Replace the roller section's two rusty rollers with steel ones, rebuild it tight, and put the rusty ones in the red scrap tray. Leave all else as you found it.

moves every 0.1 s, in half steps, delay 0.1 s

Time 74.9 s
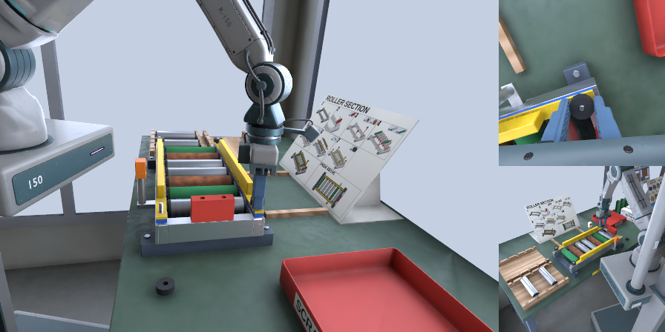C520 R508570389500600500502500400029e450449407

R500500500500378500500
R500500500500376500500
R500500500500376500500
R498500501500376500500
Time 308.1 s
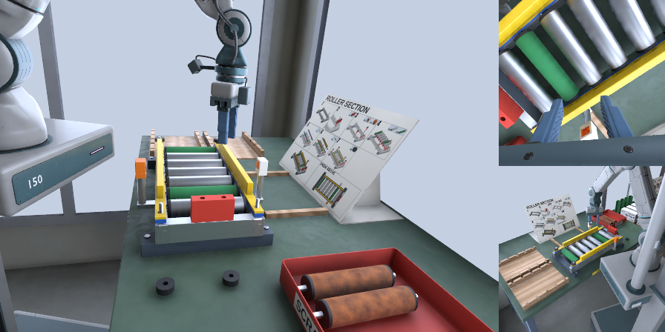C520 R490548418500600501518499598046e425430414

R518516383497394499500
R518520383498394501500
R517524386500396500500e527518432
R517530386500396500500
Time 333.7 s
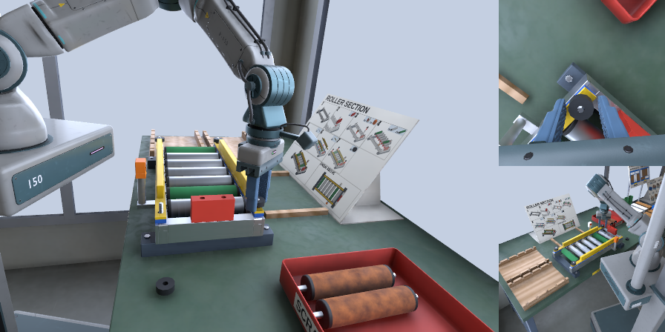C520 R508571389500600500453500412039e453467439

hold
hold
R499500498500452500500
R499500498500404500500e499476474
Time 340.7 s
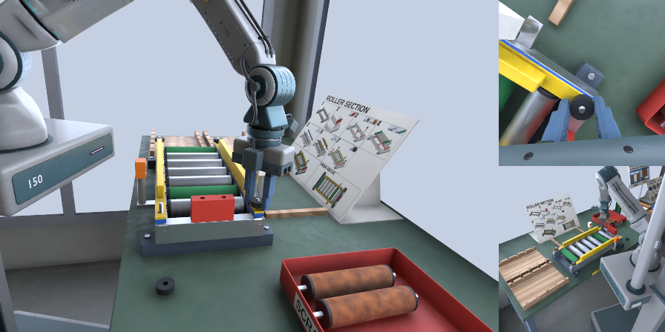C520 R509571389499600500580501440029e452457426

R499502498499548498500
R499502498499550498500e500514524
R499502498499550498500
R499502498499550498500
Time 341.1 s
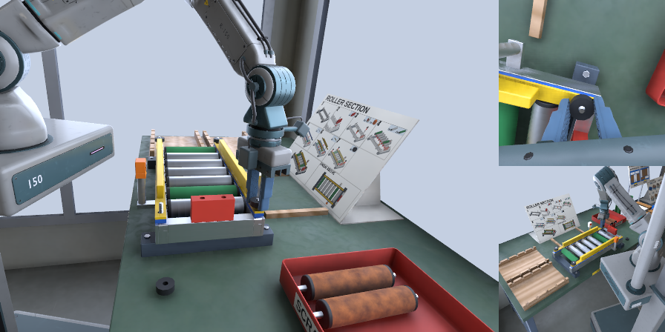C520 R509571389500600501555501417029e453460430

R499502498499548498500
R499502498498538501500
R499502498498526501500
R499502498498518501500
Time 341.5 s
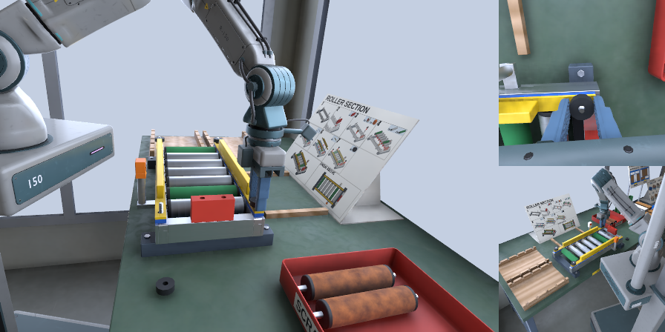C520 R508571389500600500531500405029e453462433

R499502498499518498500
R499502498500518500500
R499502498500516500500
R500502500500516500500
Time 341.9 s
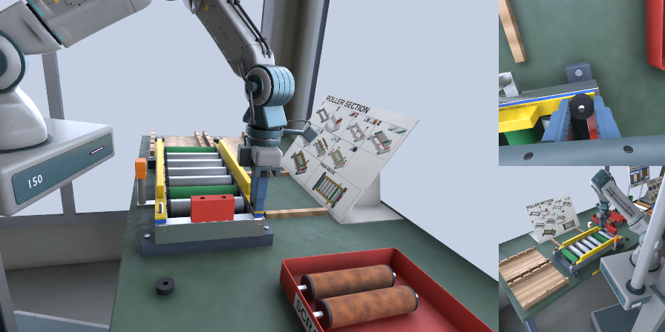C520 R508571389500600500517500401028e453463434

R502502499499516498500
R501502497500516500500
R499502498500516500500
R499502498500516500500
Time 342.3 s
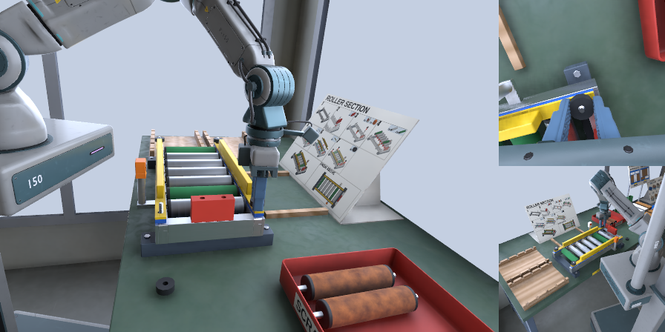C520 R508571389500600500506500400027e453463435

R499502498498518501500
R499502498498518501500
R499502498500518500500
R499502498500518500500
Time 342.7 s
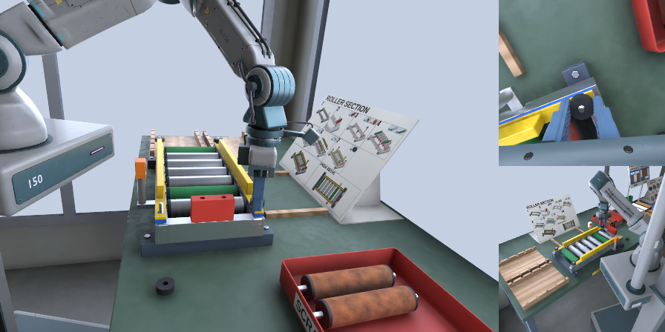C520 R508571389500600500495500400027e453464436

R501502497500520500500
R501502497500520500500
R501502497499520498500
R501502497499518498500
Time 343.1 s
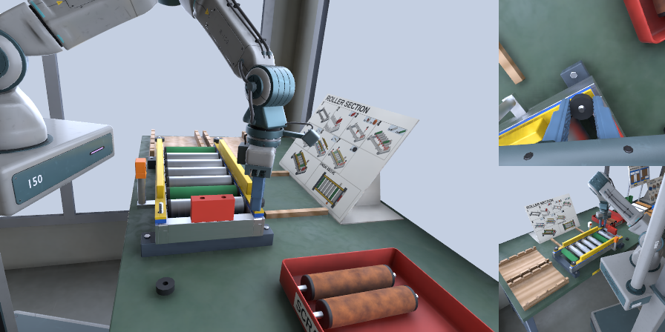C520 R508571389500600501484501401027e453465437

R501502497498518501500
R500500500500498500500
hold
hold
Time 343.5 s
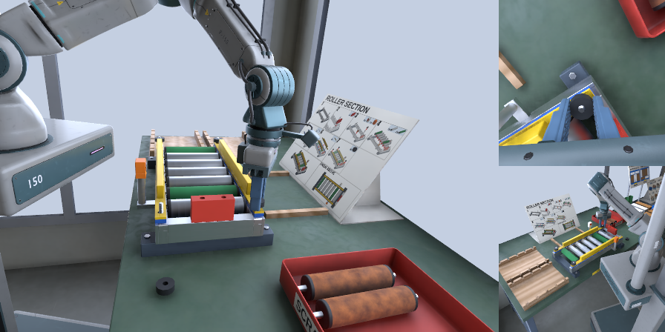C520 R508571389500600500479500402027e453465437

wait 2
R499500498500496500515
R499500498500496500512
hold
R499500498500498500500
hold
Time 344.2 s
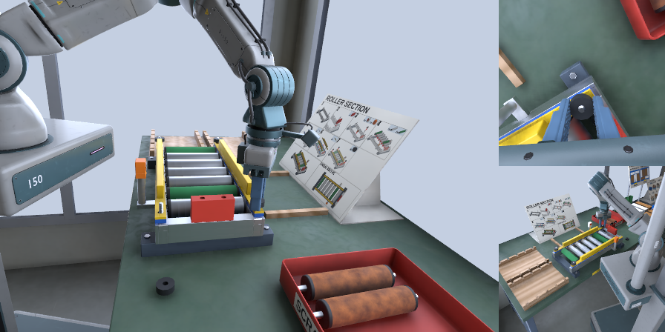C520 R508571389500600501480501402027e453465437

hold
R501496502
R501478502
R499456498500494500507
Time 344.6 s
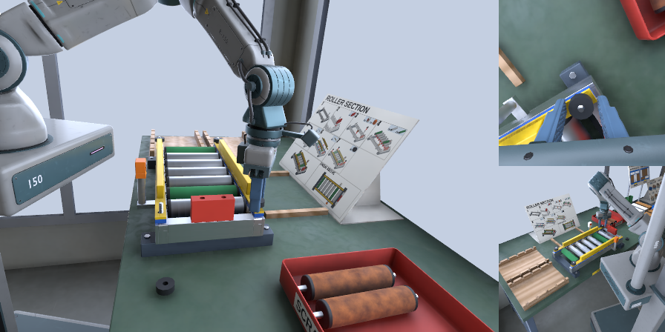C520 R508571389500600500481500402039e453465437

R494434492500470500500
R485428483500442500500
R476448472500416500500
R465476459500402500500
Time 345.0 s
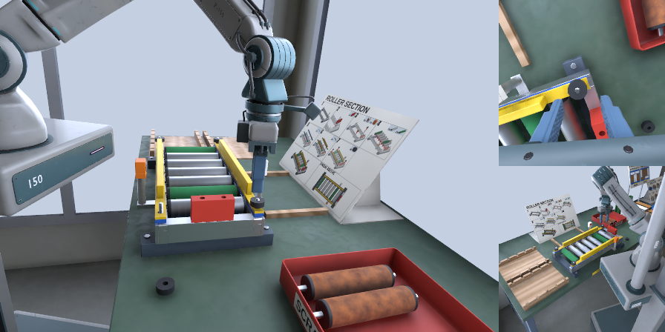C520 R506558387500600500508500400046e448457435

R462494454498396501500
R462498452498394501500e487462444
R461502454498394501500e487466444
R460504453501394502500e486468438
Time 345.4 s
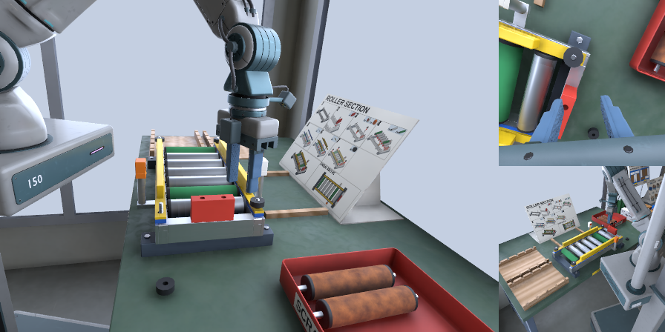C520 R499557377501600500572500431046e444447424

R460506453501394502500
R460506453500394500500
R461510454500394500500
R461512454498394501500
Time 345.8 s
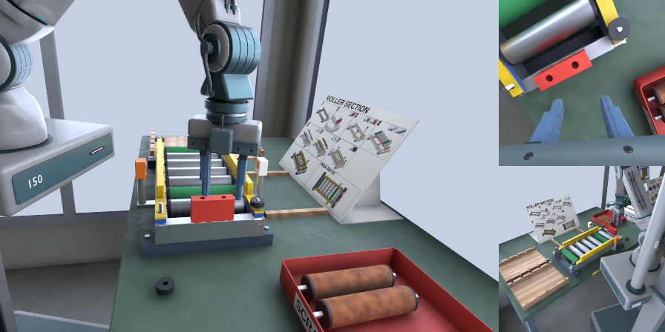C520 R491558368501600500600500498046e441441411

R462516456498394501500
R462520458500392500500
R462524458501392502500
R467528458499394503500
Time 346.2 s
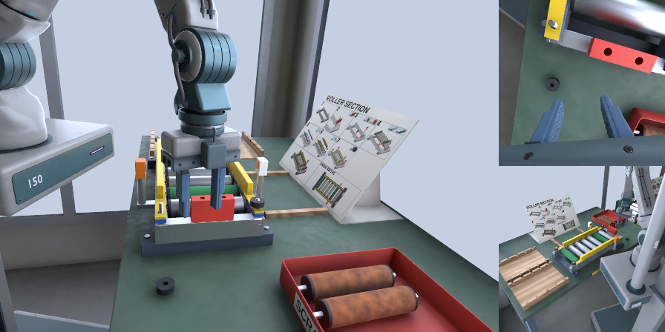C520 R484561361500600500581500559046e438438397

R469534462498394501500
R470540465500394500500
R472546469500394500500
R477554475500398500500e508522438
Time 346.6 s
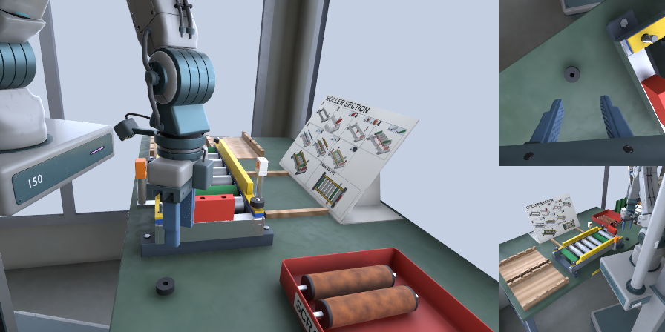C520 R477568353500600500519500598046e437438383

R482566482500408500500
R489572485500428500500
R494560492500458500500
R499540498
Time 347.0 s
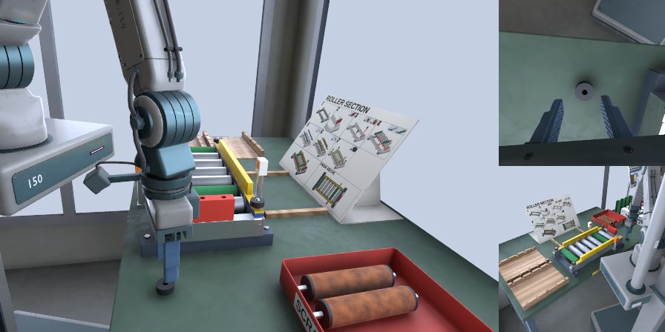C520 R473583348500600500453500588046e440445371

R501520502
hold
hold
hold
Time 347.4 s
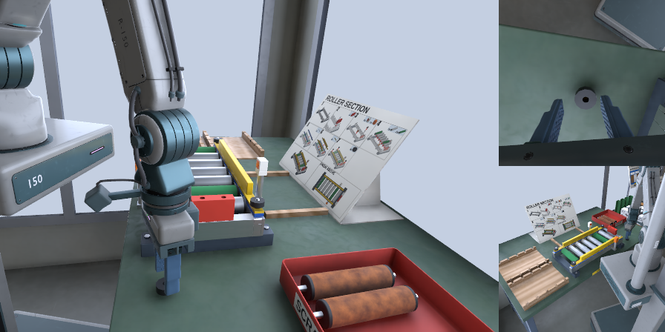C520 R473586348500600500451500587046e442448368

R497512504
R494526507
R494532507
R497526504
R500514500
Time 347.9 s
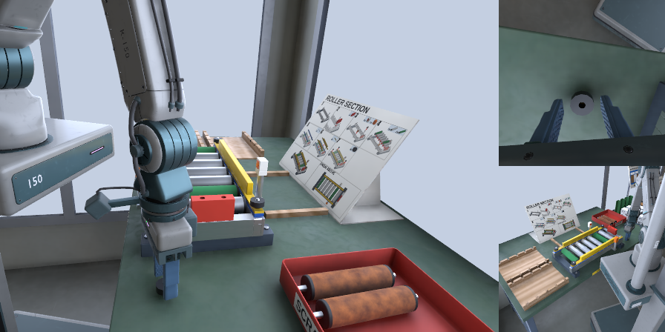C520 R473590349500600500451500587046e444451367

hold
hold
R500498500499500498476
hold
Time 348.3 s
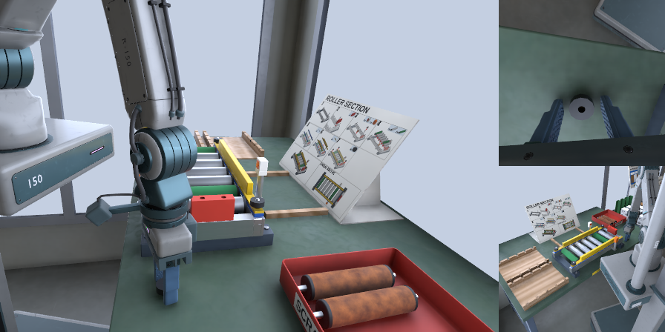C520 R473592349500600500451500587046e445452366

R500500500
hold
R500500500500500500493
R500500500500500500504
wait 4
R500476500500494500500
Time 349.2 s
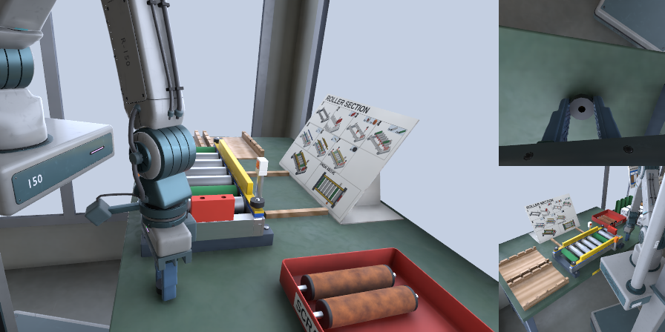C520 R473592349501600500451500587028e445452366

R500452500500484500500
R499430503500456500500
R496424506500426500500
R496424511500404500500
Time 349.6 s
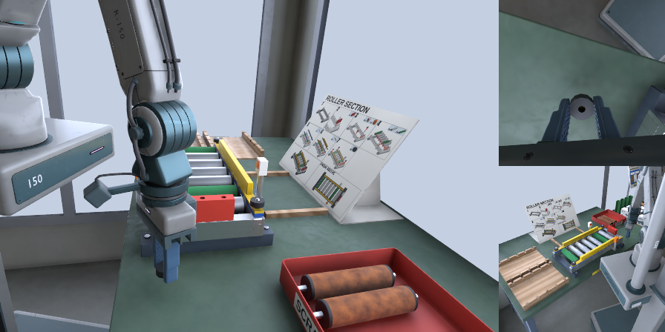C520 R472582349501600500434501575028e440446368

R495428513500398500500
R493432519498398501500e443460505
R491436524498398501500e443462510
R489442536500398500500e445466511
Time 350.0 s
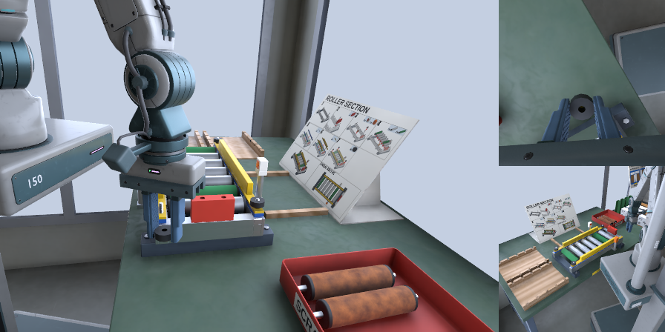C520 R471568352501600499401501514028e427437368

R485448543501398502500
R480460551500398500500
R477474559500398500500
R475490565500398500500
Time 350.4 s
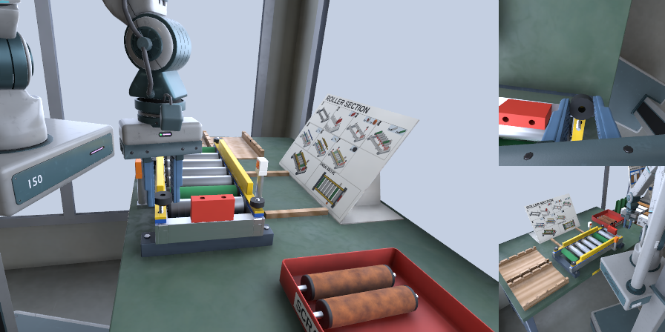C520 R468558362501600500416500445028e417430370

R477504564500402500500
R480524556500420500500
R486538544500442500500
R492540526500470500500
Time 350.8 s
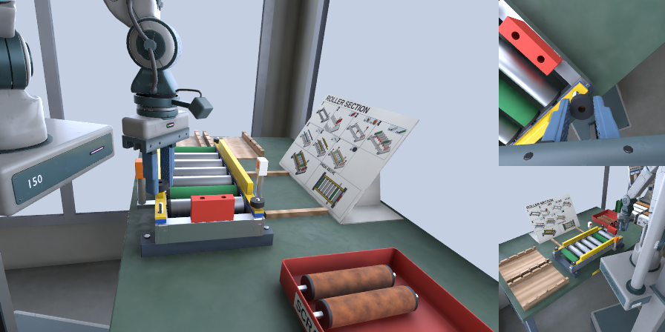C520 R463560373500600500464500407028e414428371

R498530510500490500500
R498516501
hold
hold
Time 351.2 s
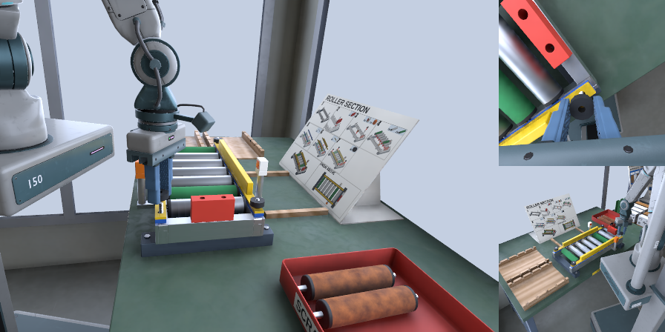C520 R463566376500600500473500404028e419431370

hold
R500502500
R504502498
R504506500
R504508498
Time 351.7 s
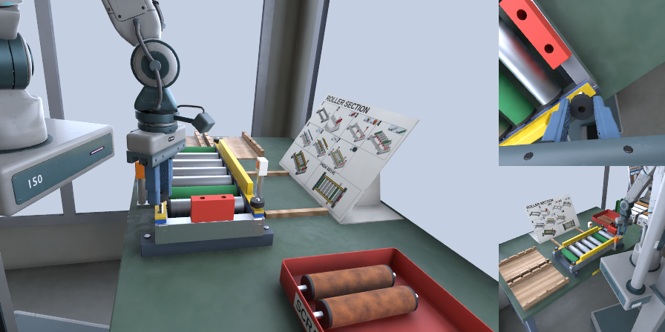C520 R463566375500600500472500404028e419431370

R500512500
R500512500
R500514500
R500512500
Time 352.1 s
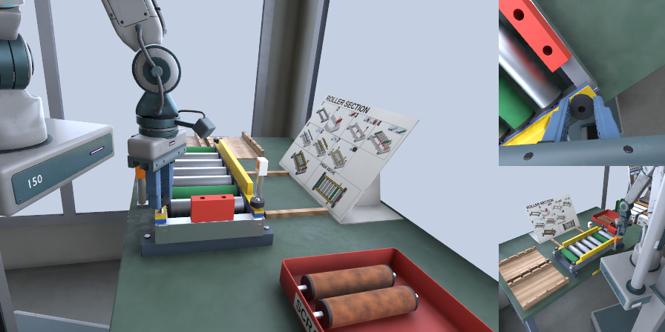C520 R463568375500600500472500404028e421432370

R500512500
R500512500
R500510500
R499506498
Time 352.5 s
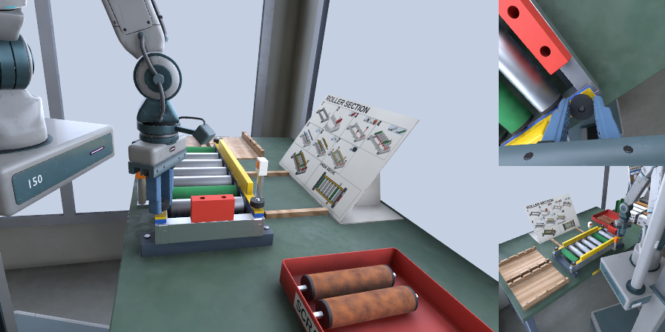C520 R463570376500600500472500404028e424434369

hold
hold
R499506498501546502500
R499506498501596502500
R501506497500622500500
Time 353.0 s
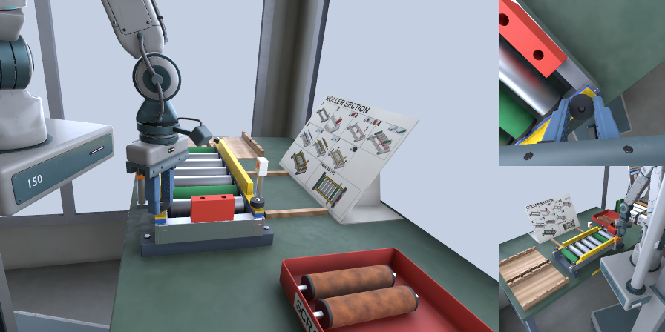C520 R463571376500600500454500411027e424434370

R501506497500624500500
R500506496500626500504
R500506496500626500500
R500506496501626502500
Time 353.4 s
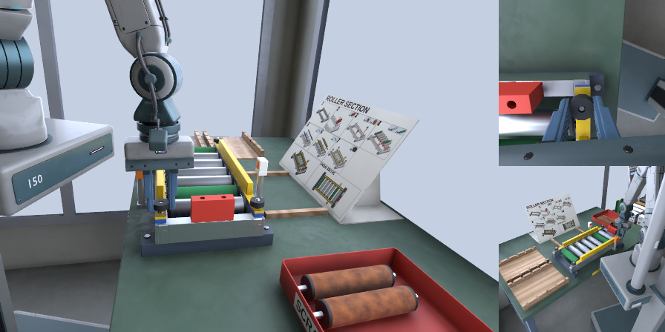C520 R464571376500600500403500477027e426433378

R500506496502626499500
R499506494502626499500
R499506494500626500500e517504541
R497506495500626500500
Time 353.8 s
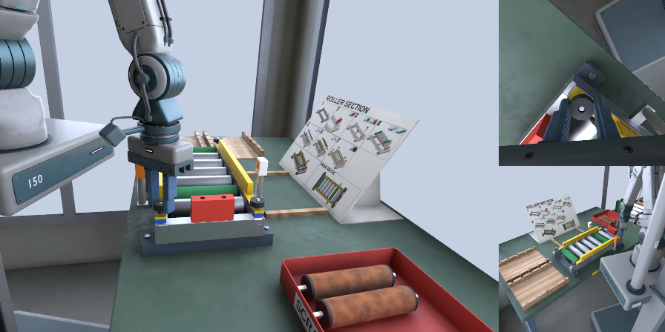C520 R464571376501600500419500559027e428432384

R497506495500626500500
R497506495500626500500
R497506495500626500500
R497506495500626500500
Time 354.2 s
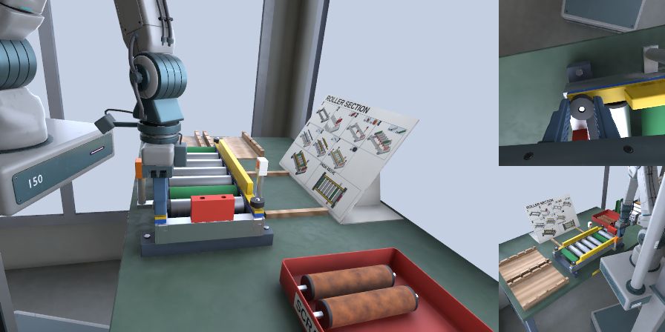C520 R464571376501600500493500600027e431433393

R497506493500626500500
R497506493500626500500
R497506493500626500500
R497506493500626500500
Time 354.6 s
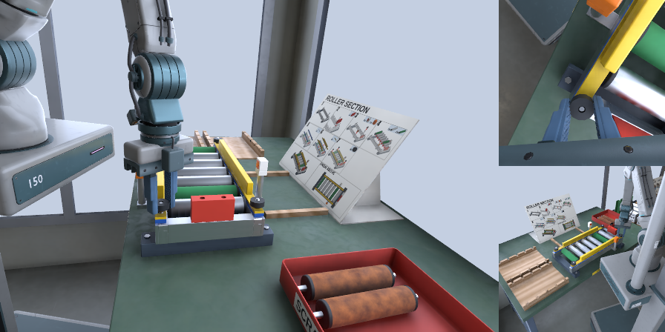C520 R464571376500600500571500570027e433434400

R497506493500626500500e520516546
R497506493499626498500e519518549
R497506493499626498500
R497506493499626498500
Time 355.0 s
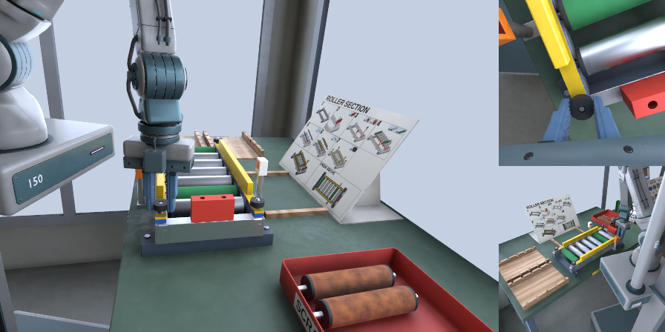C520 R464571376500600500600500491027e436436410

R497506493499626498500
R497506493499626498500
R497506493499628498500
R497506493497626499500
